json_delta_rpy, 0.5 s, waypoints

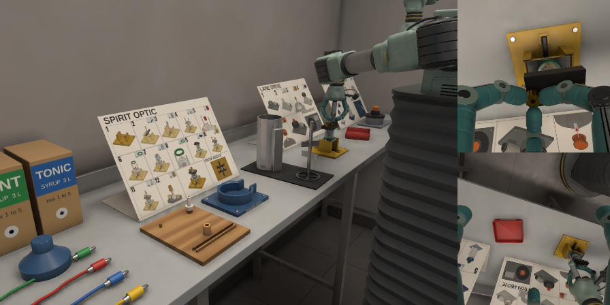R 394 -383 371, 0 0 -100, 0 100 0, 142, tips 0 -82 147, 71 41 147, -71 41 147. L 533 -112 131, 0 0 -100, -55 83 0, 16, tips 0 15 132, 14 -8 133, -14 -8 132. Base. Camera -298 1084 458, 75 -58 -32, -61 -79 -1

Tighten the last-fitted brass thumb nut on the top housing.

{"right": {"position": {"x": -0.1, "y": -0.1, "z": 0.0}}, "left": {"position": {"x": -0.1, "y": 0.1, "z": 0.1}, "rotation": {"roll": 0.0, "pitch": 0.0, "yaw": -0.8}, "grip": 0.00, "thumb": {"thumb_x": 0.0, "thumb_y": -2.8, "thumb_z": -1.4}, "index": {"index_x": -6.1, "index_y": 3.4, "index_z": -3.1}, "middle": {"middle_x": 6.1, "middle_y": 2.6, "middle_z": -3.1}}}
